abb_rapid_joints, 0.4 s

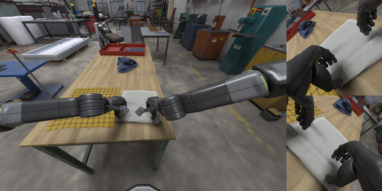R joints 128 27 -124 123 -130 55 -78, 486 -43 855, 10 7 -99, 97 23 11, 46, tips 15 16 124, 21 76 126, 4 78 125, -12 77 122, -28 78 109. L joints 101 48 -94 126 49 -68 75, 491 110 855, 9 -7 -99, -97 23 -11, 46, tips 15 -16 124, 21 -76 125, 4 -78 125, -12 -77 122, -28 -80 109. Torso joints 179. Base. Camera 168 0 1267, 74 -1 -67, -1 -100 0
T_ROB_R: MoveAbsJ [128.2,27.2,-124.2,123.4,-130.0,55.0,-77.7], vmax, fine, tool0;
T_ROB_R: g_MoveTo 46.5;
T_ROB_R: Set_thumb [14.9,15.5,124.4];
T_ROB_R: Set_index [21.0,76.3,125.7];
T_ROB_R: Set_middle [4.4,77.7,125.3];
T_ROB_R: Set_ring [-12.5,76.9,121.6];
T_ROB_R: Set_little [-27.5,78.2,108.9];
T_ROB_L: MoveAbsJ [101.4,48.2,-94.5,126.2,48.6,-68.3,74.8], vmax, fine, tool0;
T_ROB_L: g_MoveTo 46.3;
T_ROB_L: Set_thumb [15.1,-16.0,124.3];
T_ROB_L: Set_index [21.2,-76.4,125.4];
T_ROB_L: Set_middle [3.7,-78.2,125.2];
T_ROB_L: Set_ring [-12.4,-77.0,121.8];
T_ROB_L: Set_little [-27.5,-80.0,109.5];
Set_torso [179.3];
Set_base [0.0,0.0,0.0];

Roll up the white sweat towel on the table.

T_ROB_R: MoveAbsJ [127.2,27.2,-124.0,127.1,-136.2,59.4,-72.9], vmax, fine, tool0;
T_ROB_R: g_MoveTo 39.6;
T_ROB_R: Set_thumb [14.9,19.7,123.9];
T_ROB_R: Set_index [21.0,73.8,125.1];
T_ROB_R: Set_middle [4.3,76.4,124.8];
T_ROB_R: Set_little [-27.6,78.5,108.8];
T_ROB_L: MoveAbsJ [100.1,48.8,-95.0,130.0,41.7,-70.1,78.2], vmax, fine, tool0;
T_ROB_L: g_MoveTo 39.9;
T_ROB_L: Set_thumb [15.2,-19.8,124.3];
T_ROB_L: Set_index [21.2,-73.9,125.4];
T_ROB_L: Set_middle [4.2,-76.9,125.2];
T_ROB_L: Set_ring [-12.4,-77.0,121.7];
T_ROB_L: Set_little [-27.5,-79.7,109.3];
Set_base [0.0,0.1,0.0];
